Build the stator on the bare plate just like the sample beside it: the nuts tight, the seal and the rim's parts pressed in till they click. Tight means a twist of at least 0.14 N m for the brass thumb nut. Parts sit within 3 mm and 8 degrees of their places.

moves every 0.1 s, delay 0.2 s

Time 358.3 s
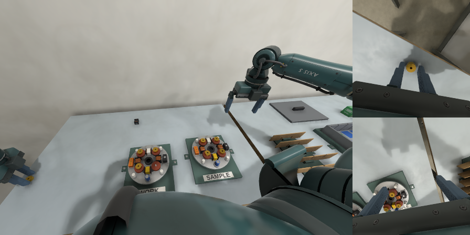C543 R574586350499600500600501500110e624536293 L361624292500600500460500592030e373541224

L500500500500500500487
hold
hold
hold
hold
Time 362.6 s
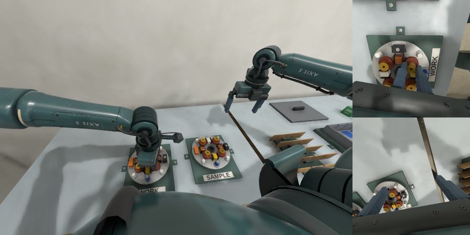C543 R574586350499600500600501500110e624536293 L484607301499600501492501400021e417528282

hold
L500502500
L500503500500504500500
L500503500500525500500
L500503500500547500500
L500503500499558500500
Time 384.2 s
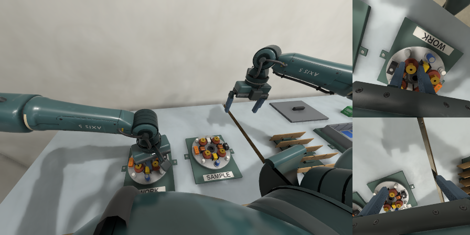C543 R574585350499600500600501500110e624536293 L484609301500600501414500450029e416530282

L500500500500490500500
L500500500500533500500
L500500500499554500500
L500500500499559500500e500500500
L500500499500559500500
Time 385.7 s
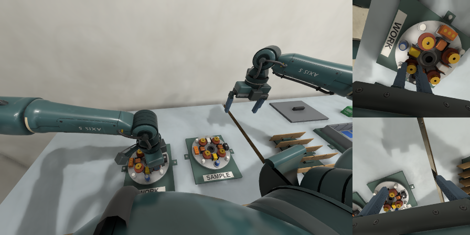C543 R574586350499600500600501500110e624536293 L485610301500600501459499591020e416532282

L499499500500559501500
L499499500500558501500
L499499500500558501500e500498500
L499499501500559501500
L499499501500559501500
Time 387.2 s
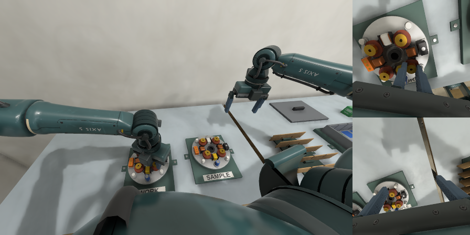C543 R574586350499600500600501500110e624536294 L484610301500600500593500462020e415534282

L500499500500511500500
hold
hold
hold
hold
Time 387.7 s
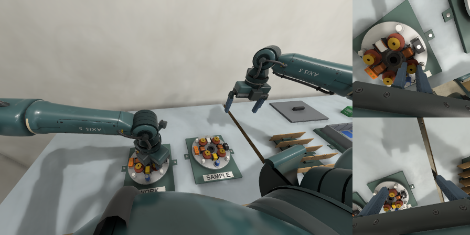C543 R574586350499600500600501500110e624536293 L484610301500600501581501442020e415534282

hold
L500498500
hold
hold
L500498500500500500510
L500498500500500500508
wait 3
L500500499
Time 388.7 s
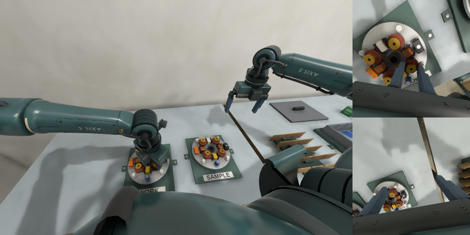C543 R574586350499600500600501500110e624536293 L484609301500600501581501442028e415533282

L500497499
L500492500
L494484499500499500540
L483473496500495500540
L468470492500490500540
L453475488500486500540
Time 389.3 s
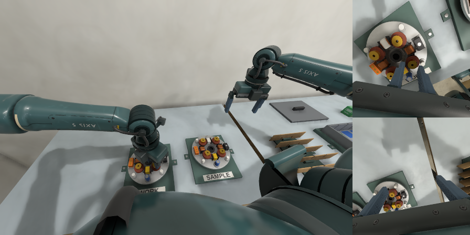C543 R574586350499600500600501500110e624536293 L482604300500600501582501443033e414531281

L444483487500483500540e455487460
L441489486499480501540
L439492486499478501540
L440493486500478500536
L439493485500477500500
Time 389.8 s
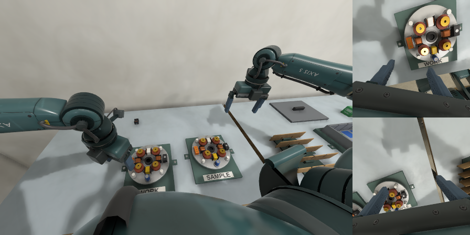C543 R574586350499600500600501500110e624536293 L456593294499600501595501470078e393524263

L439493485499476501500e472504442
L440492486499475501500e479506444
L440493486500475500500e484509443
L439493486500476500500e489511446
L439493486500477501500e493511450
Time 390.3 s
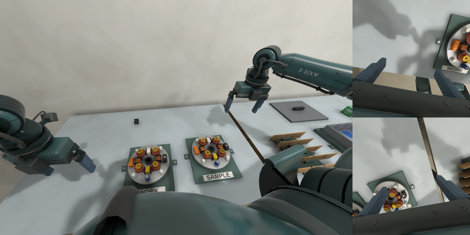C543 R574586350499600500600501500110e624536293 L424589285500600500599500514110e376527232

L439493486500477501500
L439492486499478501500
L441493486499481501500
L445493488500484501500
L454494490500487501500
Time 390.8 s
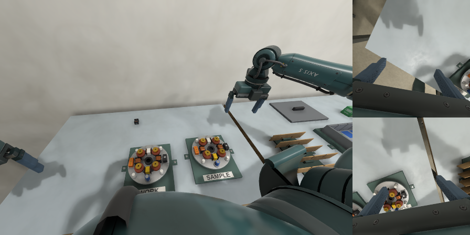C543 R574586350499600500600501500110e624536294 L391586277500600500585500553110e373534206

L466496492500491500500
L480498496500495500500
L492499498
hold
L500500501
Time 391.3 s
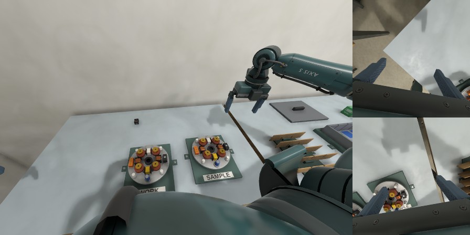C543 R574586350499600500600501500110e624536294 L373584272500600500574500568110e374537198

hold
hold
hold
hold
hold
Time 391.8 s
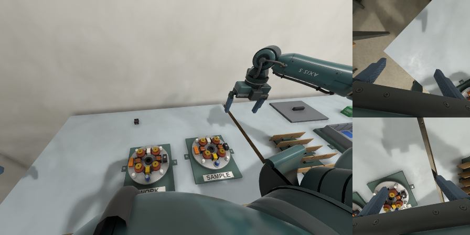C543 R574586350499600500600501500110e624536293 L373584272500600500574500567110e374537198

hold
hold
hold
hold
hold
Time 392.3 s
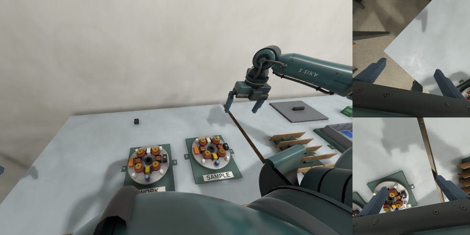C543 R574586350499600500600501500110e624536293 L373584272500600500574500567110e374537198

done
